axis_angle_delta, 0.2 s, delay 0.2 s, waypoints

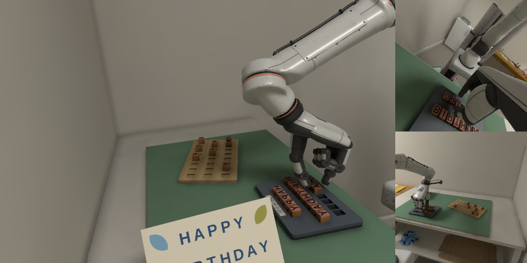R 459 -58 60, -1 3 -100, -99 15 2, 15, tips 21 41 176, 22 91 178, 9 63 92, -15 59 82, -31 58 74. Base. Camera 890 456 431, -25 -91 -34, -95 30 -9

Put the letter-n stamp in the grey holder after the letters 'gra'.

position: 0.0 -0.6 1.1; rotation: -0.01 0.11 0.99 3.3; gripper: 2.4; thumb: 0.0 -0.6 0.0; index: 0.0 0.7 0.0; middle: 0.0 -0.1 0.8; ring: 0.0 -0.1 0.7; little: 0.1 -0.1 0.7
base: 0.0 0.0 0.0
